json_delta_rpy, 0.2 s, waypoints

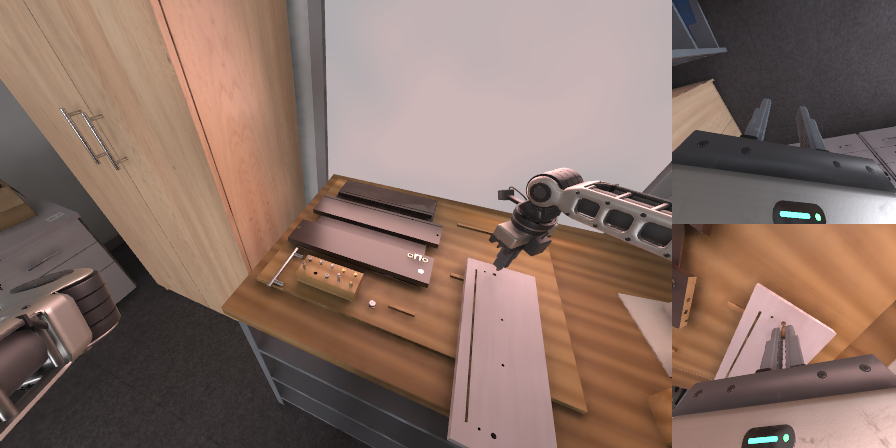R 470 -429 84, 4 -2 -100, 25 -97 3, 6. L 173 540 84, 0 0 -100, -57 82 0, 37. Base. Camera 124 -8 541, 75 -8 -66, -10 -99 0

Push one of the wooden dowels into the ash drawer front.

{"right": {"position": {"x": -0.9, "y": 1.1, "z": -8.0}, "grip": 0.00}, "left": {"rotation": {"roll": 0.1, "pitch": 0.0, "yaw": 0.0}}}
